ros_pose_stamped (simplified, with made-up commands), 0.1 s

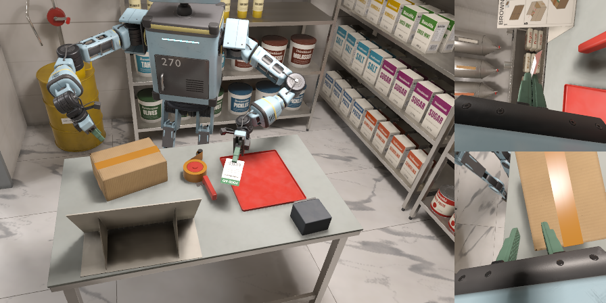R 502 -266 203, -28 37 -89, 78 62 1, 40. L 529 317 181, 97 -9 -23, -22 4 -97, 0. Base. Camera 1684 365 1124, -79 -6 -61, -12 99 6
right_pose: {position: {x: 0.5021, y: -0.2655, z: 0.2030}, orientation: {x: -0.420, y: -0.876, z: -0.106, w: 0.213}}
right_gripper: {position: 0.0399}
left_pose: {position: {x: 0.5294, y: 0.3173, z: 0.1810}, orientation: {x: -0.521, y: 0.584, z: -0.456, w: 0.424}}
left_gripper: {position: 0.0000}
base: {forward: 0.0000, left: 0.0000, turn_left: 0.000}

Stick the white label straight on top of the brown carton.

right_pose: {position: {x: 0.5450, y: -0.2210, z: 0.2112}, orientation: {x: -0.428, y: -0.884, z: -0.088, w: 0.164}}
left_pose: {position: {x: 0.5286, y: 0.2484, z: 0.1840}, orientation: {x: -0.480, y: 0.621, z: -0.484, w: 0.387}}
